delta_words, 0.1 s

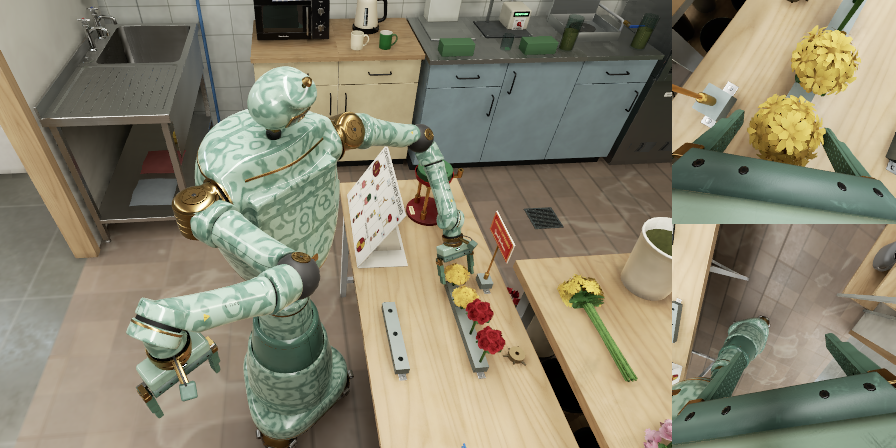R -256 805 393, 0 100 0, -70 0 -72, 110. L 448 1234 1021, 21 88 -43, -91 2 -40, 106. Base. Camera 2118, 1 70 72, 100 -2 0

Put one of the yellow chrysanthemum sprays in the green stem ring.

R right 0 L left 1 up 2 near 3 close 19 B500500500
